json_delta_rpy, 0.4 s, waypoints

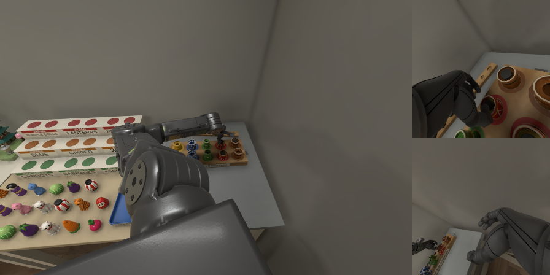R 309 -3 148, -8 99 -14, 97 4 -25, 55, tips 12 6 104, 20 73 106, 6 73 105, -9 34 55, -18 32 50. L 354 585 63, 4 -1 -100, -63 -78 -2, 16, tips 14 -19 91, 14 -59 91, 5 -37 60, -8 -34 54, -18 -33 47. Base. Head 69 44. Camera 80 78 626, 26 67 -69, 93 -36 0

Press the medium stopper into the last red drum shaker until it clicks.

{"right": {"grip": 0.69, "thumb": {"thumb_x": 0.0, "thumb_y": -0.2, "thumb_z": 0.0}, "index": {"index_x": 0.0, "index_y": 0.2, "index_z": 0.0}, "middle": {"middle_x": 0.0, "middle_y": -0.5, "middle_z": -0.1}, "ring": {"ring_x": 0.0, "ring_y": 0.0, "ring_z": -0.6}, "little": {"little_x": 0.2, "little_y": -0.1, "little_z": 0.1}}, "left": {"position": {"x": 4.2, "y": 5.2, "z": -21.4}, "rotation": {"roll": 0.3, "pitch": 1.4, "yaw": 0.0}, "thumb": {"thumb_x": -0.4, "thumb_y": 0.5, "thumb_z": 0.1}, "index": {"index_x": -0.6, "index_y": 0.6, "index_z": 0.8}, "middle": {"middle_x": 0.0, "middle_y": 0.1, "middle_z": 1.6}, "ring": {"ring_x": -0.1, "ring_y": -0.1, "ring_z": 0.7}, "little": {"little_x": 0.3, "little_y": -0.1, "little_z": 0.1}}, "base": {"forward": 0.0, "left": -0.2, "turn_left": 0.0}, "head": {"pan": -0.1, "tilt": 0.0}}
